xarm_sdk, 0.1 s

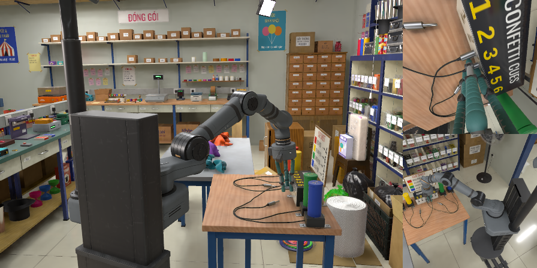R 645 -289 48, 4 -11 -99, 69 -71 11, 24. Base. Camera -798 -632 591, 87 46 -20, 46 -89 -2
arm.set_servo_cartesian([644.9, -288.9, 48.5, 173.9, 2.5, 43.8])
arm.set_gripper_position(158)
base.move(0.0, 0.0, 0.0)

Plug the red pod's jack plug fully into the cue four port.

arm.set_servo_cartesian([643.4, -286.3, 47.5, 173.9, 2.4, 43.8])
arm.set_gripper_position(187)
